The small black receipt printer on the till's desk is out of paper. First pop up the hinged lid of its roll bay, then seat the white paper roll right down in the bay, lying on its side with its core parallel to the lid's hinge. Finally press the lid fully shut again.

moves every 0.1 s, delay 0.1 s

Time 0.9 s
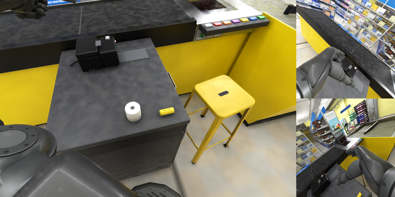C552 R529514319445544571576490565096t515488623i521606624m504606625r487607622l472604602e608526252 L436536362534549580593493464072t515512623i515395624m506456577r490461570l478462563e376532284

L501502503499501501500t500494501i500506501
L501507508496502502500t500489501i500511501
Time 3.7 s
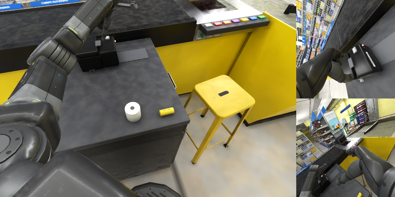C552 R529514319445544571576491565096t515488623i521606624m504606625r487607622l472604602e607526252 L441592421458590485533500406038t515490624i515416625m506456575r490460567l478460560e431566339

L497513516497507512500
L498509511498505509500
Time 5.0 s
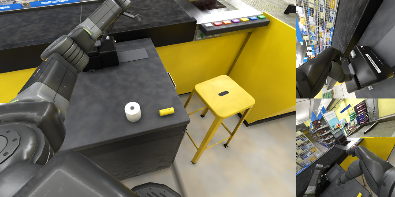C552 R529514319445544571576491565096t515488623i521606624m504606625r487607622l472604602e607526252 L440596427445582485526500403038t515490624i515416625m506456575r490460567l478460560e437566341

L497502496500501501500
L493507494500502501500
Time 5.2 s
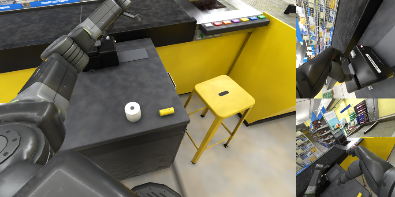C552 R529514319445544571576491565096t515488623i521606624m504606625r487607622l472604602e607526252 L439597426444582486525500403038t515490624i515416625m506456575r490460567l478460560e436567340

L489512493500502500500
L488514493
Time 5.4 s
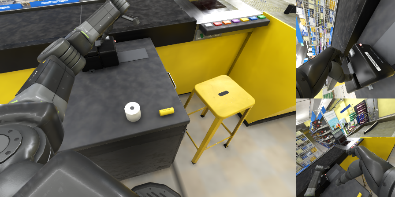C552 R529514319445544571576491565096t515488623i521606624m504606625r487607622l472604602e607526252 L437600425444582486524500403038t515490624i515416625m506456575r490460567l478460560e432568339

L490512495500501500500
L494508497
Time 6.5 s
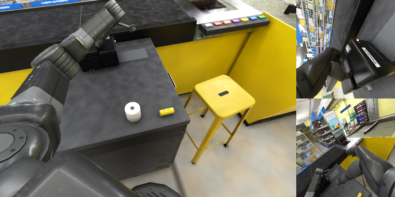C552 R529514319445544571576491565096t515488623i521606624m504606625r487607622l472604602e607526251 L434604424444582487523500403028t515482624i515422625m506456573r490460565l479460559e429571337

Lt501483497m500500497r500500497l501500497
Lt501481497i502522496m500500497r500500497
Lm500500497r500500497l500500498
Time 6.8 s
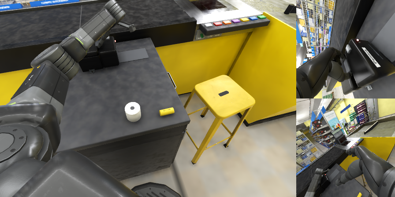C552 R529514319445544571576491565096t515488623i521606624m504606625r487607622l472604602e607526251 L434604424444582487523500403027t515482624i515423625m506456570r490460562l479460557e429571337

Lt501481496m500500497r500500497l500500498
Lm500500497r500500497l500500498
hold
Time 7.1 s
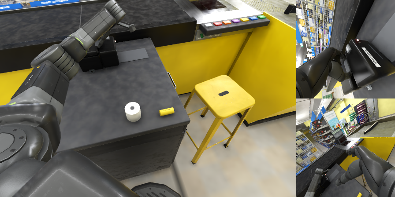C552 R529514319445544571576491565096t515488623i521606624m504606625r487607622l472604602e607526251 L434604424444582487523500403027t515482624i515423625m506456568r490460560l479460555e429571337

Lm500500497r500499497l500499498
L500497498
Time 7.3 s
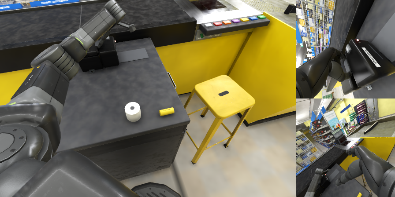C552 R529514319445544571576491565096t515488623i521606624m504606625r487607622l472604602e607526251 L434604424444582487523500403027t515482624i515423625m506456566r491460558l479460554e429571337

L499494498501500499500m500500497l500499498
L498490498501500497500m500499498r499499499
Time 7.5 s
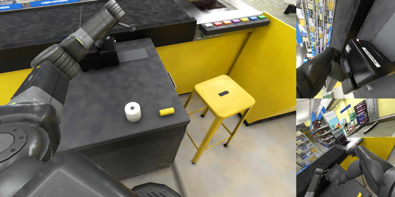C552 R529514319445544571576491565096t515488623i521606624m504606625r487607622l472604602e607526251 L433603424445582487522500403027t515482624i515423625m506456564r490459557l478459552e428571337

L496485497501500495500
L492476496502500491500e484489497
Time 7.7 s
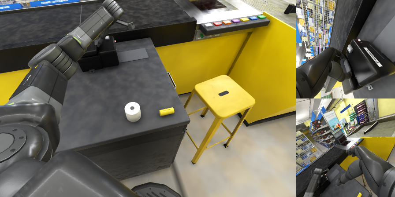C552 R529514319445544571576491565096t515488623i521606624m504606625r487607622l472604602e607526251 L433601424447584488522500403028t515482624i515423625m506455563r490459557l478459552e426570337

L487470495503499487500r500498499l500499499
L480467493504499485500
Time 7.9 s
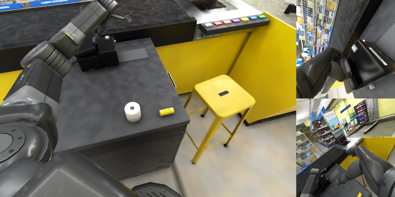C552 R529514319445544571576491565096t515488623i521606624m504606625r487607622l472604602e607525251 L430595423456589490523500403028t515482624i515423625m506455563r490458556l478459551e421566336

L475467492504500484500
L470470491504500484500
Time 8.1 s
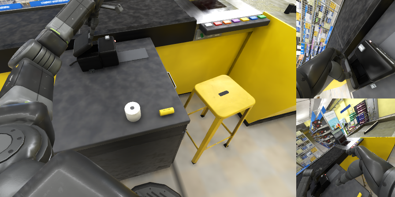C552 R529514319445544571576491565096t515488623i521606624m504606625r487607622l472604602e607525251 L426588422467594492523500403028t515482624i515423625m506455563r490457556l478458551e415564333

L467474490504500484500
L464480490504500484500
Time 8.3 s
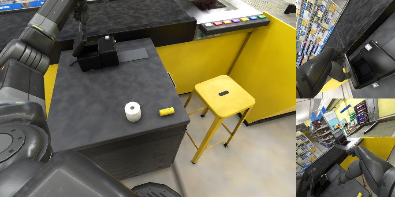C552 R529514319445544571576491565096t515488623i521606624m504606625r487607622l472604602e607525251 L419583421479598495523500403028t515482624i515423625m506455563r490457556l478458551e408562330

L462485489504500484500
L460490489503500484500
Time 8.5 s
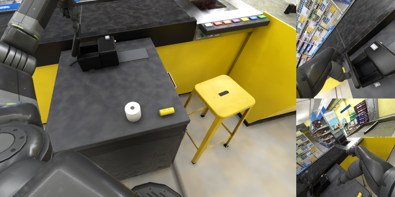C552 R529514319445544571576491565096t515488623i521606624m504606625r487607622l472604602e607526252 L411580419491600498522501403028t515482624i515423625m506455563r490457556l478458551e402561325

L460495489503499484500
L466500490503499486500
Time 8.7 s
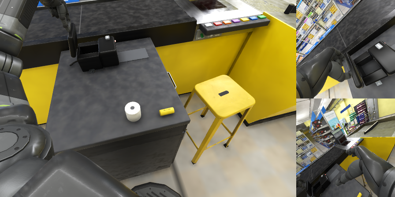C552 R529514319445544571576491565096t515488623i521606624m504606625r487607622l472604602e608526252 L403579417503600501523500403028t515482624i515423625m506455563r490457556l478458551e396559321

L472502491503500489500
L481502494502500493500
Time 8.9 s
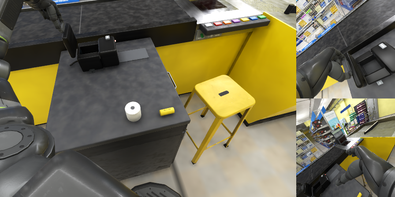C552 R530514319445544571576491565096t515488623i521606624m504606625r487607622l472604602e608526251 L396580415513599503523500403028t515482624i515423625m506455563r490457556l478458551e392558317

L488501496501500495500
L495499497
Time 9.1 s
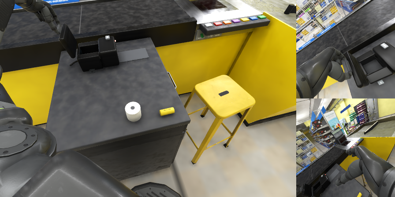C552 R530514319445544571576491565096t515488623i521606624m504606625r487607622l472604602e608526251 L395580415516599504523500403028t515482624i515423625m506455563r490457556l478458551e391557315

hold
L500498498
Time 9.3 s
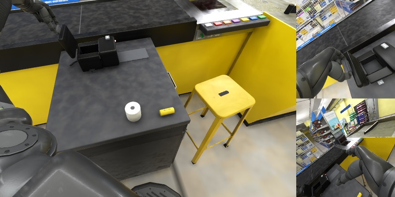C552 R530514319445544571576491565096t515488623i521606624m504606625r487607622l472604602e608526251 L394580415517599504523500403028t515482624i515423625m506455563r490457556l478458551e390557314

hold
Lt501485497i502516497
Lt500495499i500506499
Lt500501500i500499500
Lt500501500i500499500
Lt500502500i500499500
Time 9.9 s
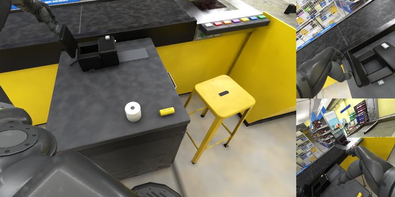C552 R530514319445544571576491565096t515488623i521606624m504606625r487607622l472604602e608526251 L394580415516599504523500403032t515485624i515420625m506455563r490457556l478458551e390557315

Lt500502500i500498500
Lt500503500i500498500
Li500498500
L501497498t500503500i500498500m500501504r500501502l500501501
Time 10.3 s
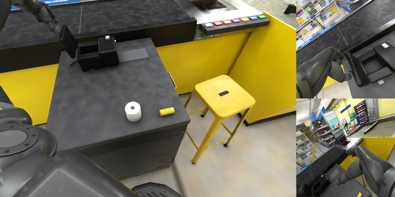C552 R530514319445544571576491565096t515488623i521606624m504606625r487607622l472604602e608526252 L394580415516599504523500403035t515487624i515419625m506455563r490457556l478458551e390557315

L502488496500502498500t500507500i500494500m500500506r500502506l501502505
L504479492499504497500m500500506r500501504l500501504
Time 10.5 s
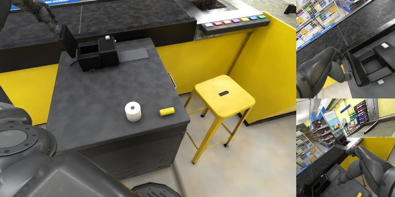C552 R530514319445544571576491565096t515488623i521606624m504606625r487607622l472604602e608526252 L394578414518598503522499402038t515489624i515417626m506456567r490458558l478459553e390557315

L512481486497508495500m500500506r500503504l501502504
L521488480496512492500m500501505r500502504l501502503
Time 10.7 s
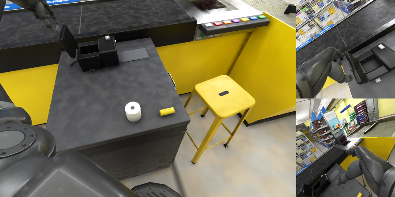C552 R530514319445544571576491565096t515488623i521606624m504606625r487607622l472604602e608526252 L397574411521598500516497401044t515493624i515413625m506456570r490459561l478460555e391556315

L526493477496514490500l501501504
L527496477495514490500m500500502
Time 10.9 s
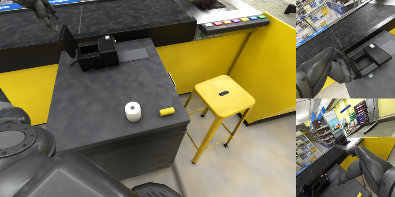C552 R530514319445544571576491565096t515488623i521606624m504606625r487607622l472604602e608526252 L402572407528596495506493400044t515494624i515413625m506456573r490461564l479462558e389555313

L529499476494515490500m500500501r500500502
R501499499 L530501477495515489500r500499501
